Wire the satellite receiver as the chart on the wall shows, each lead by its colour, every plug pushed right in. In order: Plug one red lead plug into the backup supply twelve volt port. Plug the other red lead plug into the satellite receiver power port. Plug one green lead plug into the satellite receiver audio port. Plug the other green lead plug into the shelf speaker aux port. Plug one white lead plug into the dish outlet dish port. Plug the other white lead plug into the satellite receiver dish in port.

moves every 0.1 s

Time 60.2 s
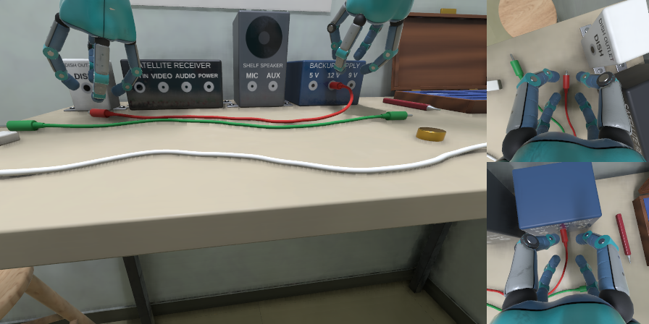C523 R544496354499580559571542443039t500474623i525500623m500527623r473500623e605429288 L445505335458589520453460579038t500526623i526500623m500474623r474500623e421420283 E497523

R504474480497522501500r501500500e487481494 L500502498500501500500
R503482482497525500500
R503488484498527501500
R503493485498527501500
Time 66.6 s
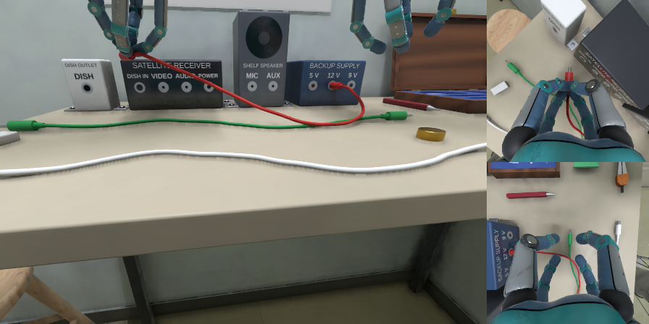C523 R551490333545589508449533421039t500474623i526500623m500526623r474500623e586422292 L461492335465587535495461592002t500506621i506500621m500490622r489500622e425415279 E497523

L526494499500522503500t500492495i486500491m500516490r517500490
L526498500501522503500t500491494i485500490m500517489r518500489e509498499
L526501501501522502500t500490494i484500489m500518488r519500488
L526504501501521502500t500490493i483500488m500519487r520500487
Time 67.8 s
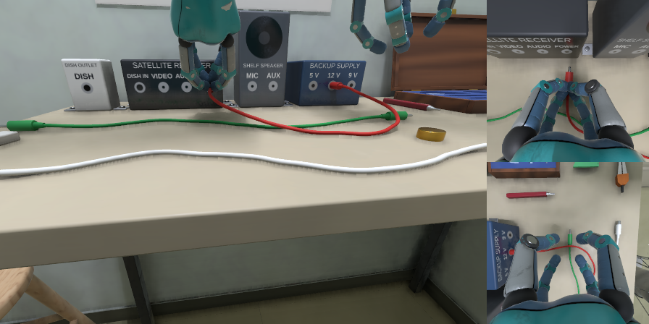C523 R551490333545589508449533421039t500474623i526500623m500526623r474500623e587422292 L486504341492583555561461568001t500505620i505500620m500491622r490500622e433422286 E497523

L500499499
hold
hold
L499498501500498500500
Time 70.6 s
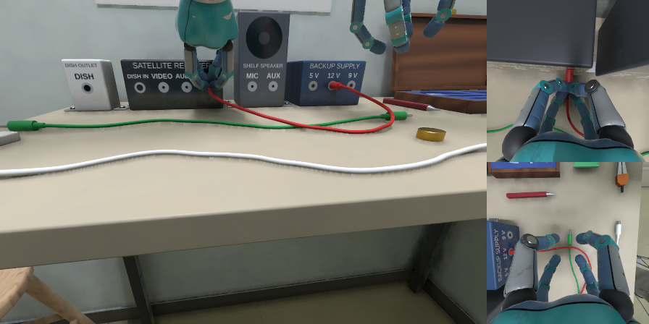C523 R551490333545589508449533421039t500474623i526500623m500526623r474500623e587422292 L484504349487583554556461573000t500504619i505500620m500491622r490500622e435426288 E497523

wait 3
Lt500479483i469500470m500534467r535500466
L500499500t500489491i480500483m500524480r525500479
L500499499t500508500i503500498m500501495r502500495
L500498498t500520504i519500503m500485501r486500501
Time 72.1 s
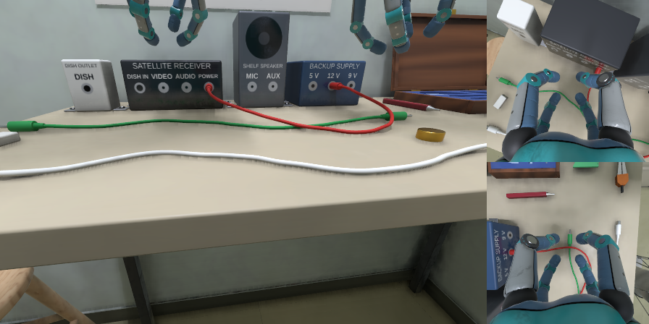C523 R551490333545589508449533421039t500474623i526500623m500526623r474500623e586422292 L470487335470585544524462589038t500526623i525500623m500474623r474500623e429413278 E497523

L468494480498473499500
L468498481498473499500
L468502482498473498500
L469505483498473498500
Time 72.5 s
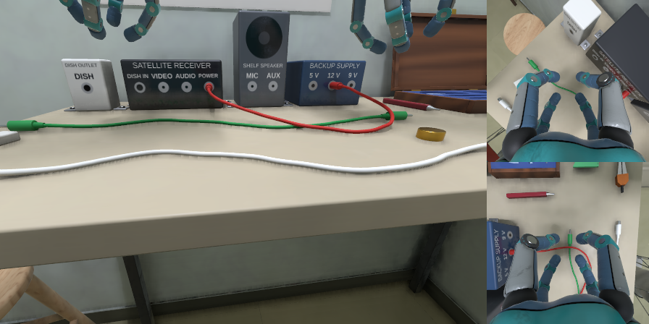C523 R551490333545589508449533421039t500474623i526500623m500526623r474500623e586422292 L456487326458587527485464592038t500526623i525500623m500474623r474500623e424411275 E497523

L469509484498473498500
L469513484499473498500
L471518484499473498500
L472523485499473498500
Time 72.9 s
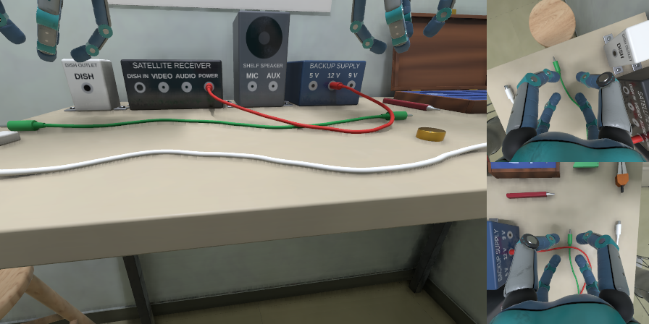C523 R551490333545589508449533421039t500474623i526500623m500526623r474500623e587422292 L444492320454588509452467581038t500526623i525500623m500474623r474500623e418412275 E497523

L476529489499476498500e484516511
L482531491500480499500e486518513
L489527494500488499500e494515511
L496519497
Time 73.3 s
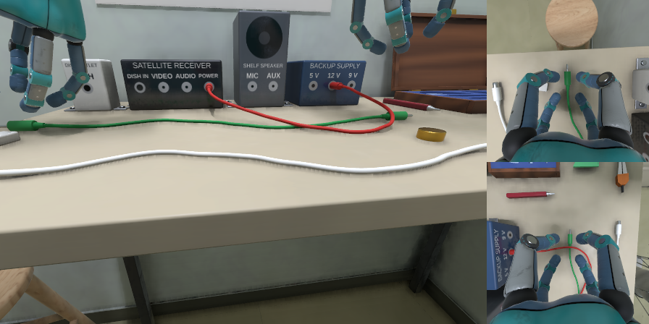C523 R551490333545589508449533421039t500474623i526500623m500526623r474500623e587422292 L436507315455589495430469564038t500526623i525500623m500474623r474500623e413418279 E497523

L499509499
hold
hold
hold
L500499499500499500500t500495500i495500500m500505500r505500500
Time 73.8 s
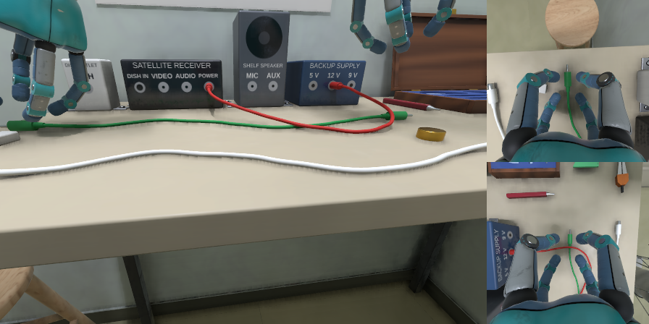C523 R551490333545589508449533421039t500474623i526500623m500526623r474500623e587422292 L436508315455589495430468564038t500526623i525500623m500474623r474500623e413420280 E497523

L499501499500498501500
L499503499501498501500t500495500i495500500m500505500
L499503500t500498500i498500500
L499503500500499500500t500492497i488500495m500511495r511500495
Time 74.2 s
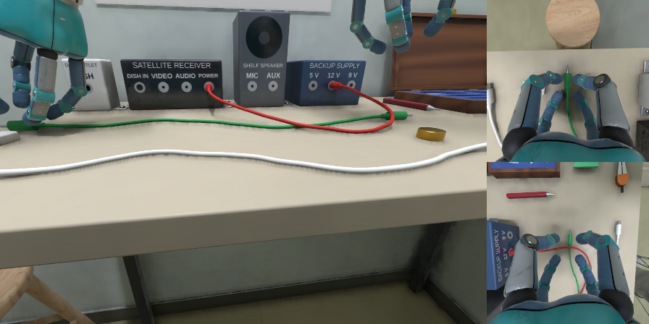C523 R551490333545589508449533421039t500474623i526500623m500526623r474500623e587422292 L435510316455589495429467562028t500520623i520500623m500479623r479500623e413420281 E497523

L500503499t500498500i498500500m500502500r503500500
L501503499t500493497i490500496m500510496r510500496
L500503499t500502501i504500502m500497502r497500502
L500503499
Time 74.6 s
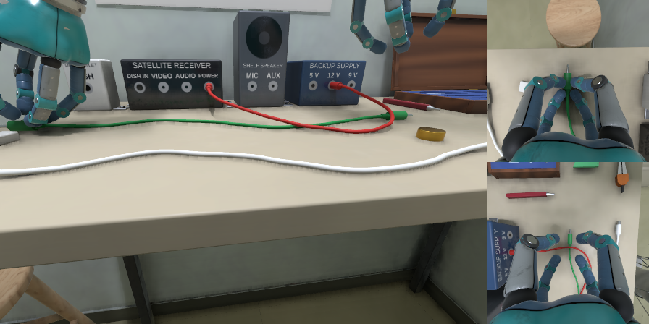C523 R551490333545589508449533421039t500474623i526500623m500526623r474500623e587422292 L435512315455589494428468562017t500516622i515500621m500485621r485500621e413421282 E497523

L500503499t500504502
L500504499
L500504499r499500501
L500498499m500498501
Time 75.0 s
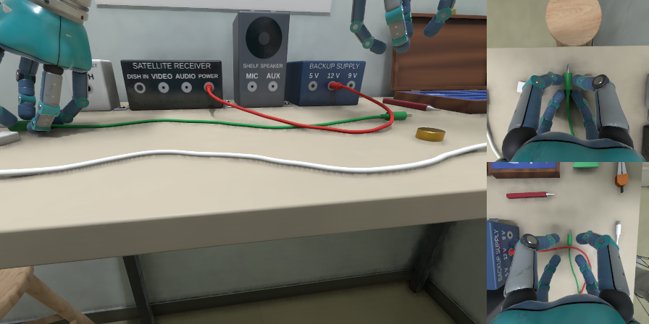C523 R551490333545589508449533421039t500474623i526500623m500526623r474500623e586422292 L436513316455589494428467562022t500519623i519500623m500484622r483500622e414422283 E497523

Lm500497502
Lr498500501
Lr498500501
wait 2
L500500499t500495500i495500500m500504501r504500501
Lm500504500r504500500
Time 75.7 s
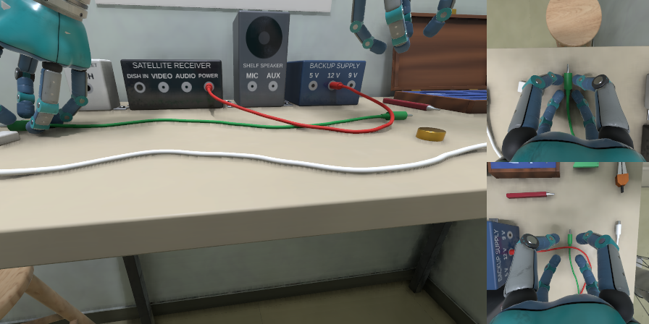C523 R551490333545589508449533421039t500474623i526500623m500526623r474500623e586422292 L436513315455589494428468562022t500518623i518500623m500483623r482500623e414422282 E497523

L499501499t500495500m500505500r505500500
Lt500495500i495500500m500505500r506500500
Lt500495500i495500500m500505500
L500500500t500495500i495500500m500499500r499500500
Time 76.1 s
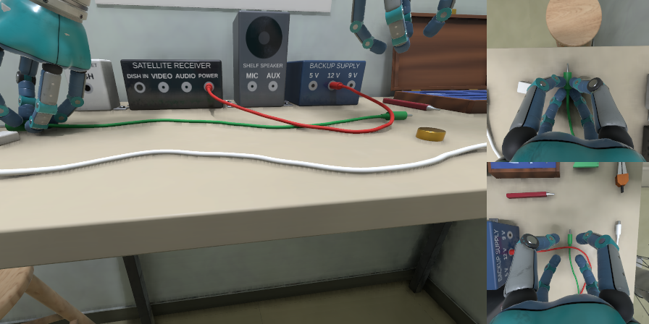C523 R551490333545589508449533421039t500474623i526500623m500526623r474500623e586422292 L435513315455589494428468562011t500512623i513500623m500488623r488500624e414422283 E497523

Lt500499499i498500499m500502499r502500499
Lt500489493i482500489m500518489r518500489
Lt500492494i486500491m500515492r515500492
Lt500494497i489500494m500510495r511500495
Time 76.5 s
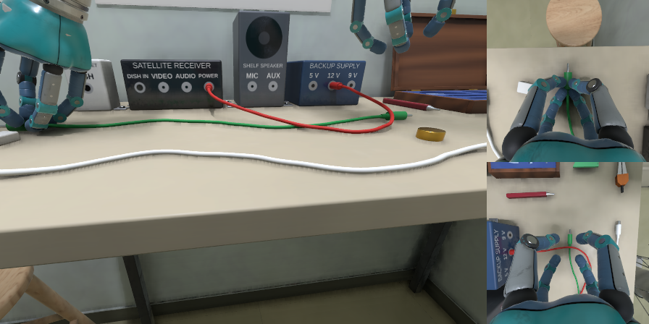C523 R551490333545589508449533421039t500474623i526500623m500526623r474500623e586422292 L435513315454589494428468562007t500510623i512500623m500490622r490500622e414422283 E497523

Li491500495m500508496r508500496
Lt500496498
hold
hold
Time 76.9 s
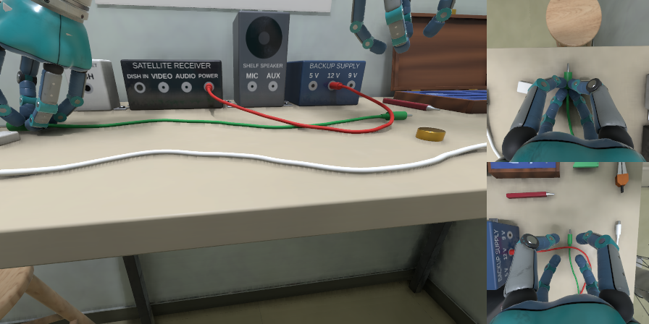C523 R551490333545589508449533421039t500474623i526500623m500526623r474500623e586422292 L436513316454589494428467562007t500510622i512500623m500490622r489500623e414422283 E497523

L500494499
L500486499500501500500
L503474501500504500500t500497499
L508466502500509500500t500497499i494500498m500509496r509500496
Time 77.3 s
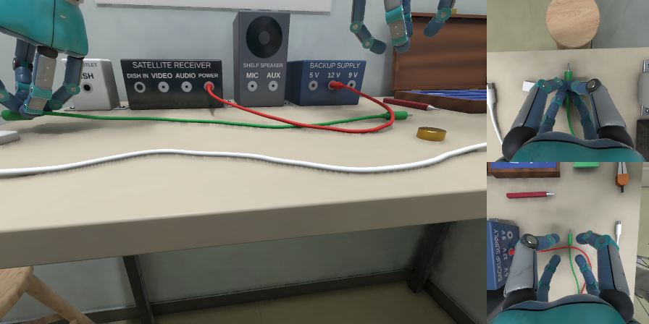C523 R551490333545589508449533421039t500474623i526500623m500526623r474500623e587422292 L436507316454589495430468564004t500507621i507500621m500490622r490500622e413419280 E497523

L514465504501516501500t500496498i493500497m500510495r511500495
L518468506501521502500t500495498i492500496m500511494r512500494
L521474508500524502500t500494497i490500495m500513493r514500493
L522480508500525502500t500493496i489500493m500514491r515500491
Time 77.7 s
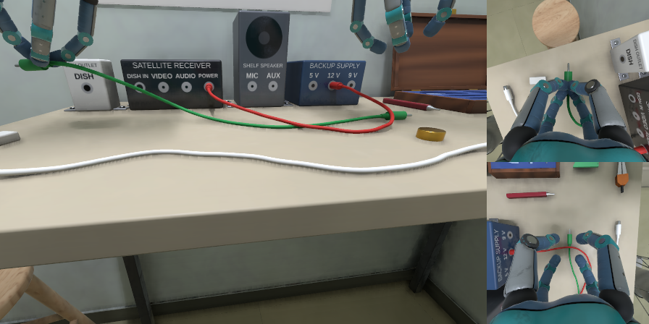C523 R551490333545589508449533421039t500474623i526500623m500526623r474500623e586422292 L443494319453588509452466581002t500506621i507500621m500491622r491500623e415414277 E497523

L523485509501525502500t500493496i488500493m500516491r516500491
L524489509502525502500t500492495i487500492m500517490r518500489
L524493509502525502500t500491495i486500491m500518489r519500488e509496499
L523495509501525502500t500491494i485500490m500519487r520500487e507497499
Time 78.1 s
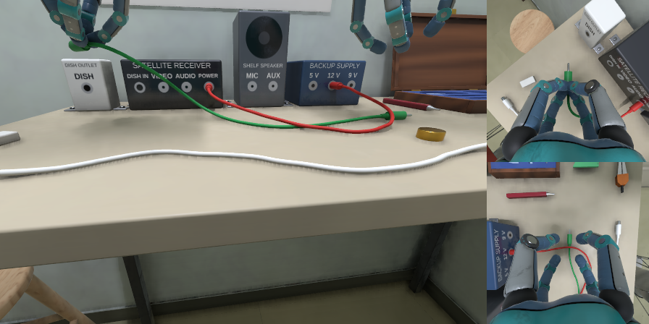C523 R551490333545589508449533421039t500474623i526500623m500526623r474500623e586422292 L452490323457586525482464592002t500506621i506500621m500491623r491500623e419412276 E497523

L523497509501525501500t500490494i484500489m500521486r521500486
L523500510502525501500t500489493i482500488m500522485r522500485
L522504511502525501500i481500487m500523484r523500484
L522506511502525501500t500488492i480500486m500524483r524500483
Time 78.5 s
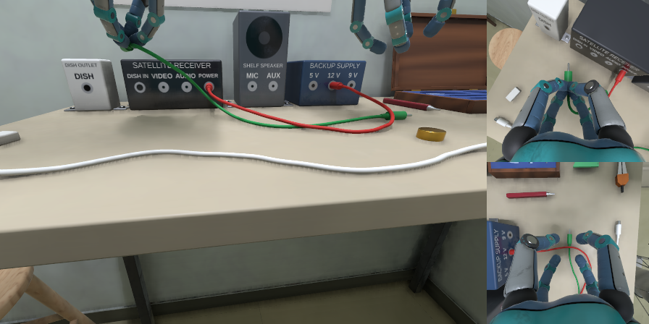C523 R551490333545589508449533421039t500474623i526500623m500526623r474500623e586422292 L464490329469585543523462590000t500505620i506500621m500491623r491500623e421414277 E497523

L522510512502525501500i480500485m500525482r525500481
L521513512502525500500t500487491i479500484m500526481r526500480
L518518513502523500500t500486490i478500483m500527480r527500479e500512510
L513521513502519500500i477500482m500528478r528500478e501512510
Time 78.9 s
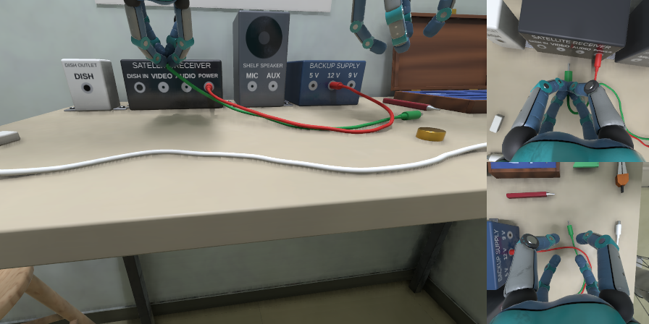C523 R551490333545589508449533421039t500474623i526500623m500526623r474500623e587422292 L473497335487583553554461574000t500505620i506500620m500491623r491500623e421418281 E497523

L508519511501511500500t500485489i476500481r529500477
L503515507t500484488i475500480m500529476r530500476
L501508503
hold
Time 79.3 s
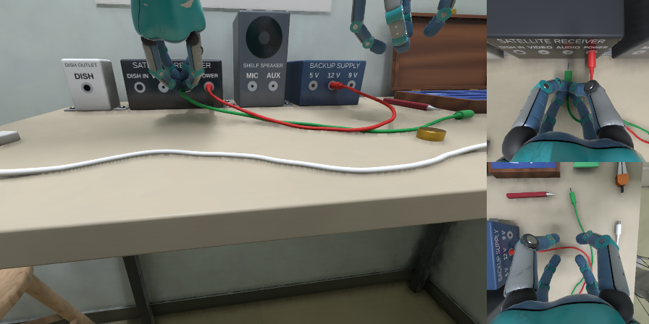C523 R551490333545589508449533421039t500474623i526500623m500526623r474500623e587422292 L476504339492583555561460569000t500504620i506500620m500491623r491500623e422422285 E497523

Lt500485489
hold
hold
L500499501500499500500
L499500503501498500500
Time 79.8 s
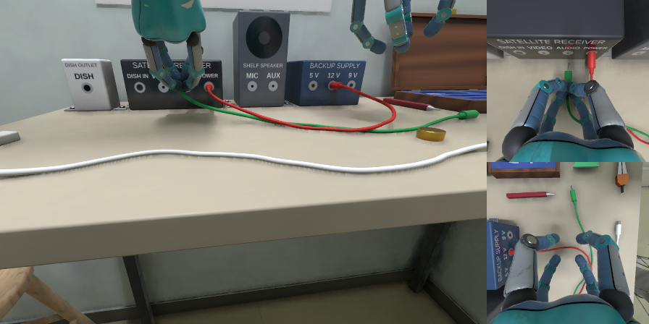C523 R551490333545589508449533421039t500474623i526500623m500526623r474500623e587422292 L476504339492583555561460569000t500504620i506500620m500491623r491500623e422422285 E497523

L499500505
L499499505500499500500
L499499504500499500500
L500499504500499500500
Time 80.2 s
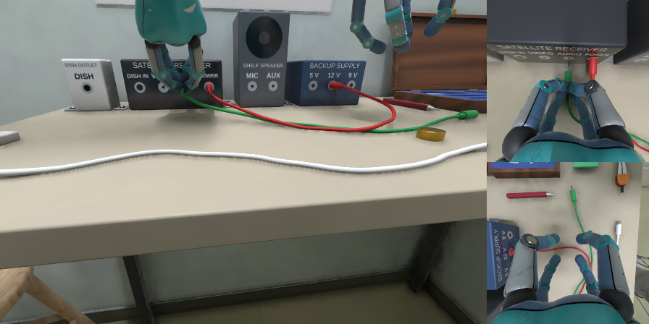C523 R551490333545589508449533421039t500474623i526500623m500526623r474500623e587422292 L475504342491583555559460570000t500504620i506500620m500491623r491500623e423423286 E497523

L500499504
L499498504
L499498505
L499498505
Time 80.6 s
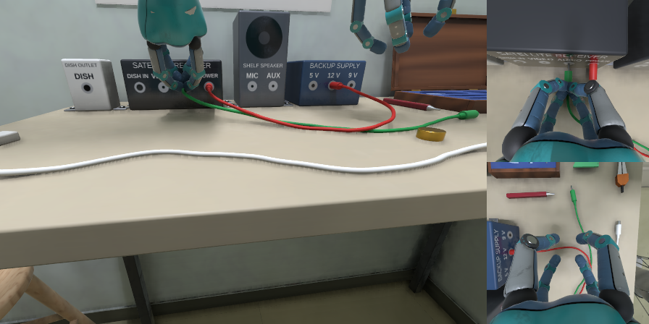C523 R551490333545589508449533421039t500474623i526500623m500526623r474500623e587422292 L475504344490583555559460570000t500504620i506500620m500491623r491500623e423424286 E497523

L499498505
L499498506t500482486i472500476m500532472r533500471
L498499507t500480484i469500472m500535468r535500467
L498499506501499501500t500478481i467500468m500537463r538500462
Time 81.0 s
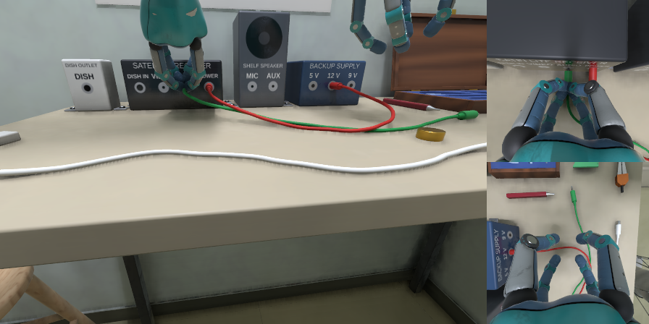C523 R551490333545589508449533421039t500474623i526500623m500526623r474500623e587422292 L474504346491583555559460570000t500504620i506500620m500491623r491500623e423425287 E497523

L498498507502499501500
L497498509
L496499510
L496499510
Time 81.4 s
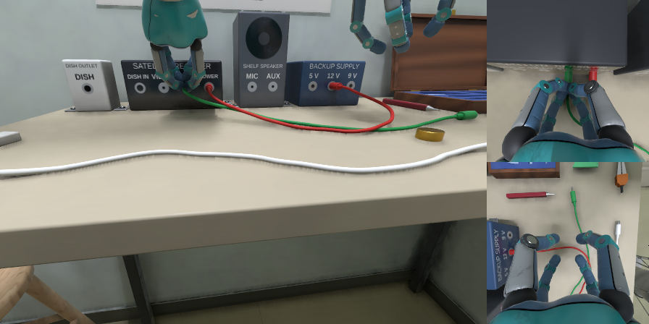C523 R551490333545589508449533421039t500474623i526500623m500526623r474500623e586422292 L474504347490583555559460570000t500503619i506500620m500491623r491500623e423426288 E497523

L496498510502499500500
L496499512
L499499501500500500500
L498499500501500500500
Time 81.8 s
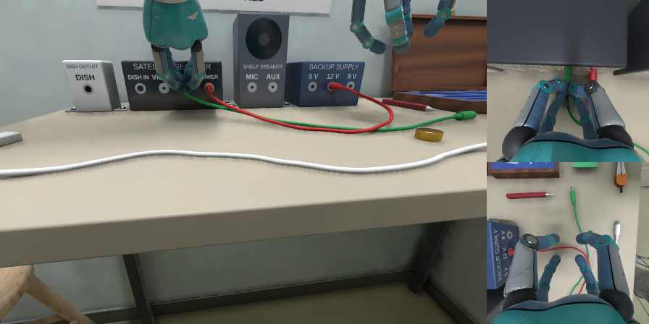C523 R551490333545589508449533421039t500474623i526500623m500526623r474500623e586422292 L474504347490583555559460570000t500503619i506500620m500491623r491500623e423426288 E497523

hold
hold
hold
hold
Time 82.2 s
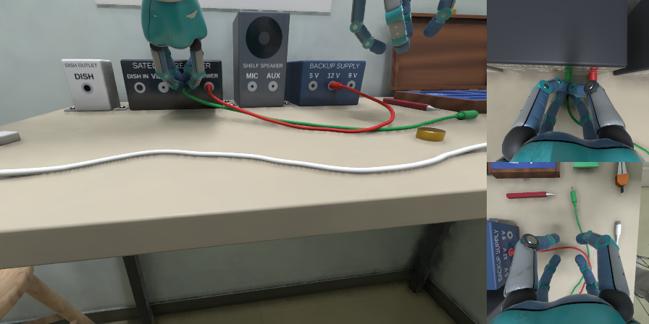C523 R551490333545589508449533421039t500474623i526500623m500526623r474500623e586422292 L474504347490582556559460570000t500503619i506500620m500491623r491500623e423426287 E497523

R507499499500499500500 L498498500501499501500
R517500500500498500500 L498498499t500487489i475500478m500529474r530500474
R531504500500497500500 Lt500505499i497500495m500507492r507500492
R541510499499495500500 L498497498t500520504i517500502m500486500r487500500
